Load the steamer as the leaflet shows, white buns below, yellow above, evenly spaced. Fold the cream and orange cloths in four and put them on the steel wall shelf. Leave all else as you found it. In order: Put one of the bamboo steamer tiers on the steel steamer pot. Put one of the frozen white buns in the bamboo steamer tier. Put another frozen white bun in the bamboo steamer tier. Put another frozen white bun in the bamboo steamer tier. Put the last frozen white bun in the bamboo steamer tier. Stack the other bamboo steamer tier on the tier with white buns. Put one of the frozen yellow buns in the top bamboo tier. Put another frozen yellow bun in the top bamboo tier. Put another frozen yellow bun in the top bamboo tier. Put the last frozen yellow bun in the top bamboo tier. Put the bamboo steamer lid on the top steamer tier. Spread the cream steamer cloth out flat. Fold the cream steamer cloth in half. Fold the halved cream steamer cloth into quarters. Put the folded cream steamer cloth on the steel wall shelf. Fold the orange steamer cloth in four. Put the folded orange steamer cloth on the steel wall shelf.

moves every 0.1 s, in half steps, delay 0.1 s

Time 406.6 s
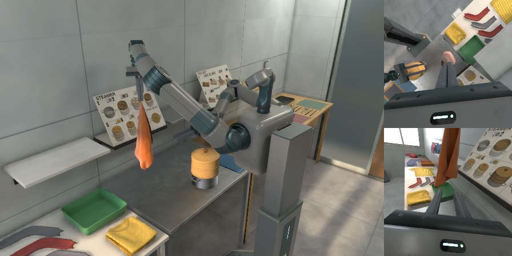C524 R475693641411531466465500594036e573643734 L433630622505598480404500473002e464585560

hold
hold
hold
hold
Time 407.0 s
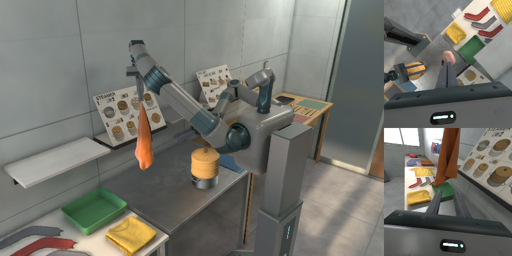C524 R475693642411531466465500594036e574643734 L434630622505598480404500473002e464585560

hold
hold
hold
hold
